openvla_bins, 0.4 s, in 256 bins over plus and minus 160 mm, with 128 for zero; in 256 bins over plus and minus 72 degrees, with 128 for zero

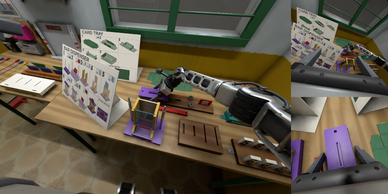R 52 -19 670, -58 42 70, 24 -73 64, 93. L -278 -127 216, 50 -21 84, 87 17 -47, 110. Base. Camera 525, 0 -66 -75

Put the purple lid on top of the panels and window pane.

128 128 128 127 128 128 151 128 128 128 128 128 128 255 128 128 128
